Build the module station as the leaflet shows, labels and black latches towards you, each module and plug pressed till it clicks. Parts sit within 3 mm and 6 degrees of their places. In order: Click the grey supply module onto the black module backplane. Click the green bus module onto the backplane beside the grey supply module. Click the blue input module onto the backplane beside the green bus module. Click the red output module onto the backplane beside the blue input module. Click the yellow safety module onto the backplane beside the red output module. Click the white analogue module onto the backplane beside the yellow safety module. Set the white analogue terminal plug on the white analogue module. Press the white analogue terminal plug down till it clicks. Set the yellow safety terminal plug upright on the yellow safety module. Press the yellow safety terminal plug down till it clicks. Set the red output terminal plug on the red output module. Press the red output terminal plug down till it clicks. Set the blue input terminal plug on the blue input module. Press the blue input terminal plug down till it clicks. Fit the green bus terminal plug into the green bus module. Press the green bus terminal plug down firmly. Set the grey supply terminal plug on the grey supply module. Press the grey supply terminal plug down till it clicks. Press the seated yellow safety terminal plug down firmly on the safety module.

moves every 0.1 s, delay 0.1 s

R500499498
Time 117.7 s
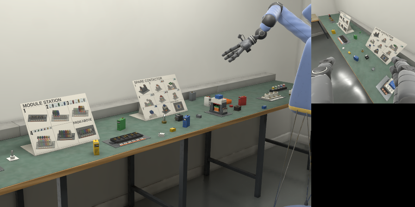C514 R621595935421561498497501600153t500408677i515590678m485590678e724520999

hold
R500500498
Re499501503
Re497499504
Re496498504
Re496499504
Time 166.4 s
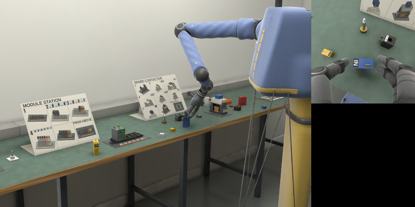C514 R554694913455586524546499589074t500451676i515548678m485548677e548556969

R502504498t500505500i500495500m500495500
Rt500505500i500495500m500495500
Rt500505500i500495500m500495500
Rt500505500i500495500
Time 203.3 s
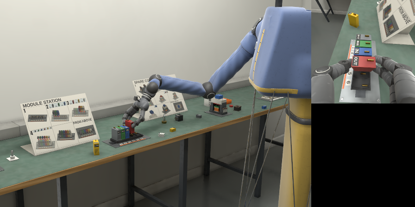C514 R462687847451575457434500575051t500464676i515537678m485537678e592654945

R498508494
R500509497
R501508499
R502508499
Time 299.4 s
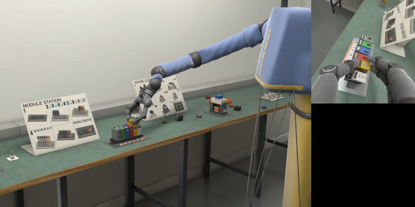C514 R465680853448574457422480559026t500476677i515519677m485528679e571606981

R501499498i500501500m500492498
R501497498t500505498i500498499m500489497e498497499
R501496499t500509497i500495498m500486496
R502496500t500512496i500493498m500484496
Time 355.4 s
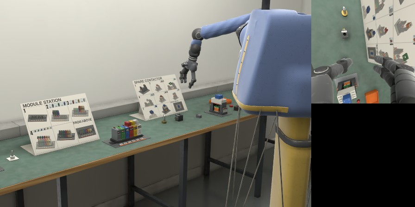C514 R557647973483596520452474584061t500458677i515541678m485541678e675528943

hold
hold
hold
hold
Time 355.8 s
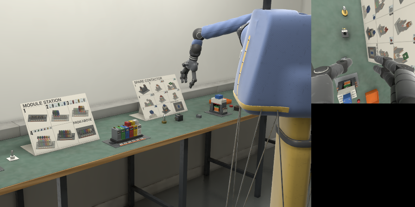C514 R558647973482596520452474584061t500458677i515541678m485541678e675528943

R510499507501502500500
R520499515501504500500
R531500523501506500500
R538501528502507500500
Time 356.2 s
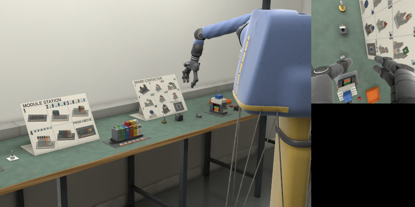C514 R565647979484596522457473586061t500458677i515541678m485541678e679526941

R542502530502508500500e523494490
R543502529502508500500e522496490
R544502528502508500500
R544502527502509501500
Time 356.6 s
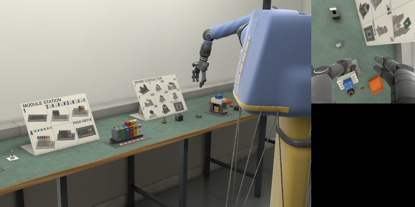C514 R584649993487596526467471590061t500458677i515541678m485541678e689522936

R544503525503509501500
R546504525503509501500e519500490
R546504523502509501500
R546504522502509502500
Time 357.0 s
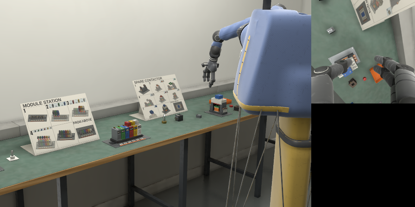C514 R607651999489594532482467593061t500458677i515541678m485541678e700520930

R544504520502508502500
R540504516502507502500
R530503511502506501500
R519502506501504500500
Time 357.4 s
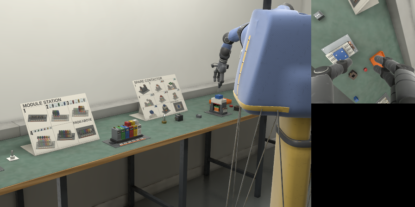C514 R623653999490593535492465593061t500458677i515541678m485541678e708519925

R508500503
hold
hold
hold
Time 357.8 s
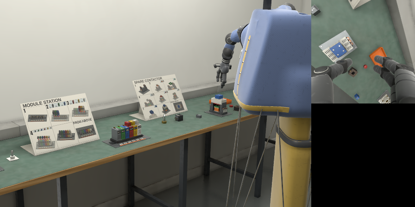C514 R624653999491593535493465593061t500458677i515541678m485541678e708519924

hold
hold
R498499499
hold
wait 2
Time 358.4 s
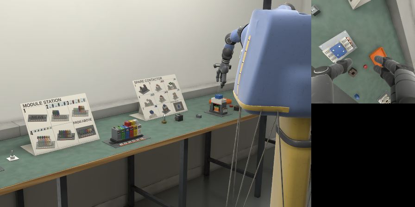C514 R624654999491593535493465593061t500458677i515541678m485541678e708519925

R511493501505503501500e510504494
R524489503509506502500e522503485
R538490505511508502500e527502480
R545494507512509502500e527503479
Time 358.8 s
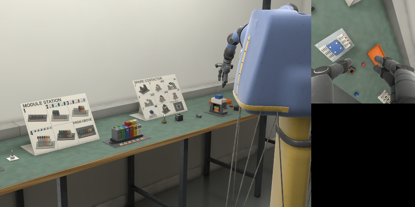C514 R631651999492590543499457590061t500458677i515541678m485541678e717519918

R548498508511510502500e526508480
R548501510509510502500
R547504511507510502500
R548505511505510502500
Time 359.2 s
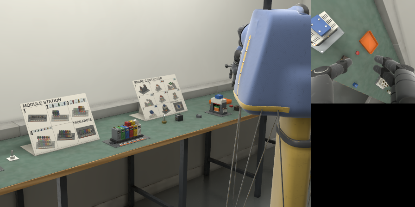C514 R653651999497582557514444582061t500458677i515541678m485541678e728521908

R547507510503509503500
R547509509501509504500
R548511510499508505500
R546514510498507506500
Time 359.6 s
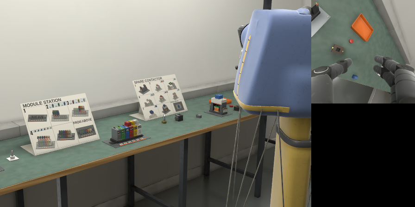C514 R675655999501580560528443577061t500458677i515541678m485541678e736526901

R545517510496507508500
R543520510494507510500
R542523510493505512500
R539526509492504513500
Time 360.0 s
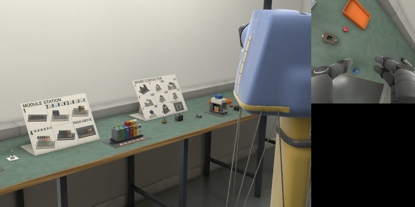C514 R695664999495584554543453577061t500458677i515541678m485541678e741536897

R534530507491503513500
R528533507491502514500
R523538506492501512500
R517541504494501509500
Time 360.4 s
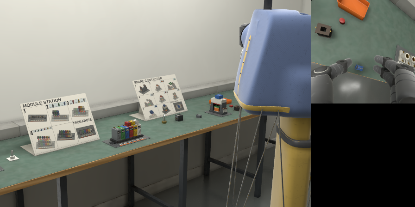C514 R711682999476588541554477581061t500458677i515541678m485541678e740552899

R509535502497501506500
R503525500499500502500e486524513
R501512498
hold
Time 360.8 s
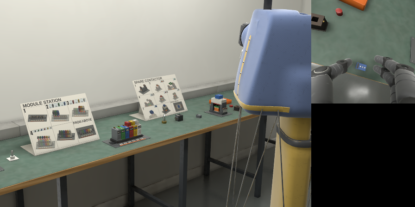C514 R713694999471588538555483581061t500458677i515541678m485541678e736561902

R499497498500501500500
hold
hold
hold
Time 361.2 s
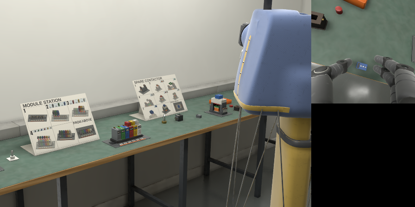C514 R713694999471588538556483581061t500458677i515541678m485541678e736562902

hold
R500505499500499499500
R502512498
R501515499
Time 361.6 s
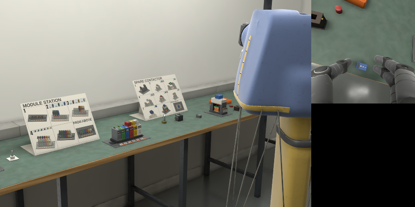C514 R714697999472588538555483582061t500458677i515541678m485541678e735564903

R500515498t500504500i500496500m500496500
R499512499t500512500i500488500m500488500
R499508498t500512500m500488500
R499504498t500512500i500489500m500487500
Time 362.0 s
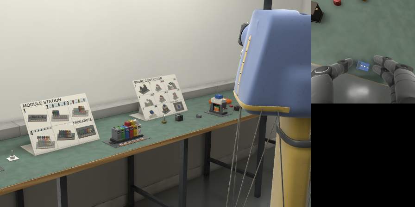C514 R714702999471588538555483582048t500464677i515534678m485534678e734568904

Rt500504499i500498500m500497499
Rt500517495i500487497m500486496
Rt500532486i500475491m500475490
Rt500541478i500467486m500466485
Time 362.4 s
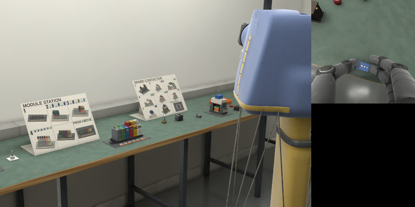C514 R714703999471588537555483582023t500477674i515518675m485527677e733569904

Rt500536481i500476490m500464485
R500498498t500532484i500489496m500459484
R500493498t500526488i500500502m500461486
R499487499t500521491i500505504m500463487
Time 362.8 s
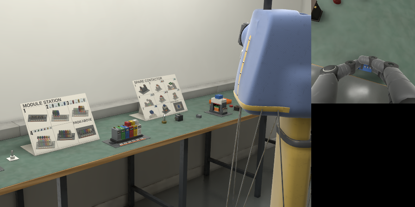C514 R714702999472588538555483582009t500484672i515497667m485533679e734568903

R499478498t500516494i500508505m500467489
R499471498t500511496i500511505m500471491
R499470498t500506498i500511504m500475493e499482505
R498475498t500500501i500512504m500480495e498487506
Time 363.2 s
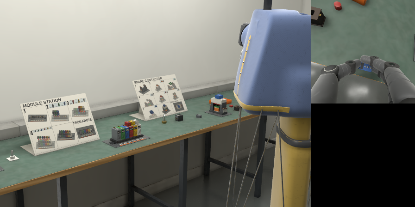C514 R714692999472588538555482581016t500482674i515507672m485532679e737560902

R499485499t500497501i500513505m500486497
Rt500497501i500512504m500490497
Rm500491497
Rt500503499i500503501m500491497
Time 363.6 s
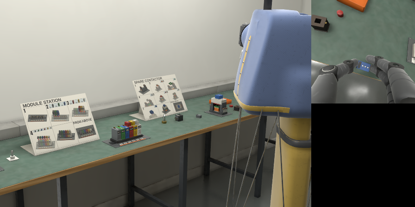C514 R714689999472588538555483582028t500474677i515521677m485526678e737557901

R498496498500500499500t500507497i500498499m500490497
R493485495502499496500t500511496i500495499m500489497
R486475492504498493500t500511496m500488496
R478473488506497489500t500511496i500496499m500487496
